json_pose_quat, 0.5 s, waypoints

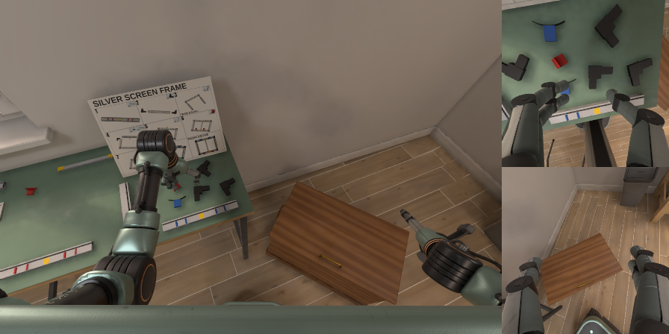R 336 -485 153, 50 -46 -73, -77 -63 -13, 126, tips 0 -75 146, 12 74 147, -12 74 147. L 530 226 100, 9 -6 -99, 10 -99 7, 55, tips 0 40 146, 12 -32 147, -12 -32 147. Base. Head 0 56. Camera 123 -1 801, 56 0 -83, 0 -100 0
{"right": {"position": [0.336, -0.485, 0.153], "rotation": [0.102, 0.831, -0.420, 0.351], "gripper": 0.126, "thumb": [0.000, -0.075, 0.146], "index": [0.012, 0.074, 0.147], "middle": [-0.012, 0.074, 0.147]}, "left": {"position": [0.530, 0.226, 0.100], "rotation": [0.032, 0.997, 0.049, 0.044], "gripper": 0.055, "thumb": [0.000, 0.040, 0.146], "index": [0.012, -0.032, 0.147], "middle": [-0.012, -0.032, 0.147]}, "base": [0.000, 0.000, 0.000], "head": [0.002, 0.978]}

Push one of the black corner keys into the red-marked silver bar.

{"right": {"rotation": [0.102, 0.831, -0.420, 0.352]}, "left": {"position": [0.527, 0.206, 0.059], "rotation": [0.019, 0.997, 0.074, 0.004], "gripper": 0.041, "thumb": [0.000, 0.031, 0.145], "index": [0.012, -0.028, 0.146], "middle": [-0.012, -0.028, 0.146]}, "base": [0.000, 0.000, -0.001]}
